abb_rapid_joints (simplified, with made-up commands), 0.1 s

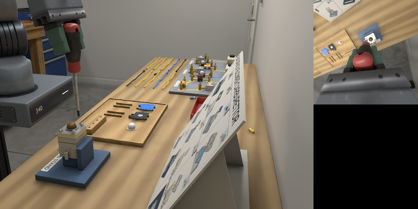R joints 38 2 110 7 52 -21, 405 -250 1106, 27 -10 -96, -35 -94 -1, 32. Torso joints 504. Base. Camera 707 -832 1221, -18 92 -36, 98 20 1
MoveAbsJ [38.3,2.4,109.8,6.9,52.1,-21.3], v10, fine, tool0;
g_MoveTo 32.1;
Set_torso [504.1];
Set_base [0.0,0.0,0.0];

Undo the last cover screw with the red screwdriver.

MoveAbsJ [34.9,1.9,110.2,-4.4,51.5,15.3], v500, fine, tool0;
g_MoveTo 0.0;
Set_base [0.2,0.0,0.0];
